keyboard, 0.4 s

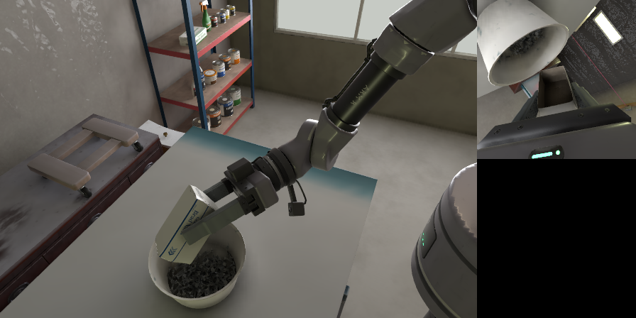R -106 423 321, -87 22 -44, 33 -41 -85, 71. Camera 1874, -4 67 74, 100 5 0

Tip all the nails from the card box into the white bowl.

> x6
